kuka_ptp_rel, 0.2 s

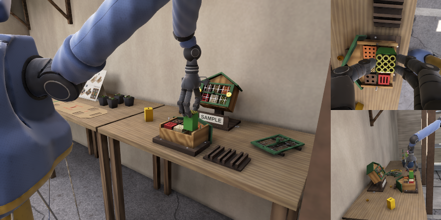R joints 30 132 -41 130 -63 24 -37, 326 -681 188, 1 0 -100, -85 53 -1, 44, tips 0 -34 176, 15 32 178, -15 32 178. Torso joints 591. Base. Camera -649 -688 480, 95 12 -28, 13 -99 -1

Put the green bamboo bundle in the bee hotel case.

PTP_REL {A1 0.16, A2 -0.16, A3 -0.45, A4 0.28, A5 0.28, A6 -0.66, A7 0.11}
GRIP(29.1)
